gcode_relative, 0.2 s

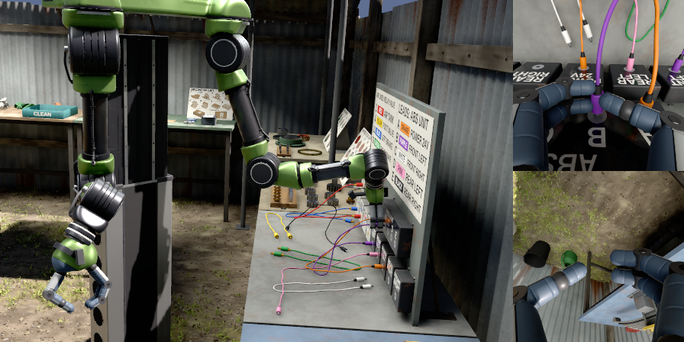R 370 -418 192, 26 -5 -96, 18 98 0, 25, tips 0 -21 130, 12 20 131, -12 20 131. L 439 567 183, 10 8 -99, -63 77 0, 4, tips 0 9 125, 12 -11 131, -12 -12 130. Base. Camera 1354 -896 766, -69 68 -24, 70 72 5

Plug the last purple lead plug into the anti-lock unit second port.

T1 G91 G1 X-0.4 Y-0.3 Z0.0 A0.0 B0.0 C0.0 S24.4
T2 G91 G1 X5.0 Y4.4 Z0.6 A0.0 B0.0 C0.0 S0.0
M100 (base) -0.1 -0.4 0.0
